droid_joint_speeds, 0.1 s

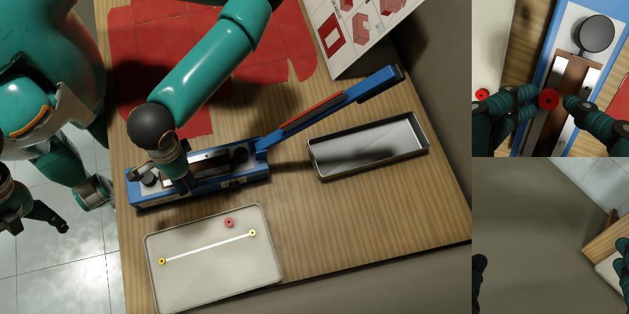R joints 121 41 -83 110 101 -107 -18, 391 -91 285, 20 -43 -88, -27 84 -48, 126, tips 0 -75 146, 12 74 147, -12 74 147. L joints 76 66 -67 125 -97 86 -110, 371 184 106, 2 0 -100, -99 10 -2, 25, tips 0 21 145, 12 -21 146, -12 -21 146. Torso joints 474. Base. Camera 643 172 829, -30 17 -94, 58 81 -5

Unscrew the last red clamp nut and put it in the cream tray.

[0.00, -0.01, 0.00, -0.01, 0.00, 0.00, 0.00, 0.00, 0.000, 0.000, 0.000, 0.000, 0.000, 0.000, 0.000, 0.000, 0.000, 0.01, 0.03, -0.04, -0.03, 0.02, -0.06, -2.15, 0.80, 0.000, 0.000, 0.000, 0.000, 0.000, 0.000, 0.000, 0.000, 0.000, 0.000, 0.000, 0.000, 0.00]
